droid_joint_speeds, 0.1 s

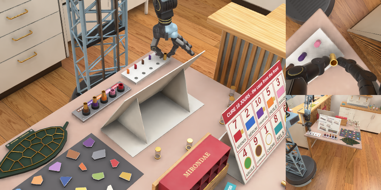R joints 12 62 5 134 4 -18 -64, 446 -31 896, 4 5 -100, 64 76 6, 13, tips 0 -20 176, 30 123 159, 0 17 178, -30 125 157. Torso joints 787. Base. Camera 1418 -1150 1982, -52 52 -68, 69 72 2

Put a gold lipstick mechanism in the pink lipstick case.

[0.00, -0.17, 0.00, 0.10, 0.00, 0.07, 0.01, 1.00, 0.000, 0.022, -0.010, 0.000, -0.052, 0.041, 0.000, -0.041, -0.011, 0.000, -0.010, 0.010, 0.001, 0.000, 0.000, 0.00]
